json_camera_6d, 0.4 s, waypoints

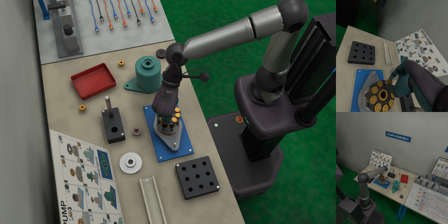R 2 20 1139, -4 48 87, -29 83 -47, 6, tips 15 32 124, 16 60 125, 7 45 63, -10 43 56, -22 41 51. Base. Camera 2022, 4 -49 -87
{"arm": {"position": [0.002, 0.020, 1.139], "rotation": [0.957, 0.272, -0.103, -0.287, 0.832, -0.475], "gripper": 0.006, "thumb": [0.015, 0.032, 0.124], "index": [0.016, 0.060, 0.125], "middle": [0.007, 0.045, 0.063], "ring": [-0.010, 0.043, 0.056], "little": [-0.022, 0.041, 0.051]}, "base": [0.000, 0.000, 0.000]}

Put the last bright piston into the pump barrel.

{"arm": {"position": [0.002, 0.028, 1.154], "rotation": [0.957, 0.272, -0.102, -0.287, 0.832, -0.475], "gripper": 0.000, "thumb": [0.016, 0.044, 0.121], "index": [0.017, 0.049, 0.121], "middle": [0.007, 0.045, 0.063], "ring": [-0.010, 0.043, 0.056], "little": [-0.021, 0.041, 0.051]}, "base": [0.000, 0.000, 0.000]}
